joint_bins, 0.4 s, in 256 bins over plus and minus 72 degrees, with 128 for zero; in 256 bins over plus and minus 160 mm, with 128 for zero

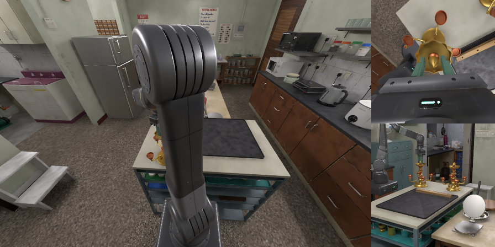R joints -35 16 95 0 69 150, 415 169 231, 0 0 -100, 90 -43 0, 40. Torso joints 505. Base. Camera -83 7 679, 79 6 -61, 7 -100 0

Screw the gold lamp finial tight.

133 121 122 128 141 112 104 128 128 128 128
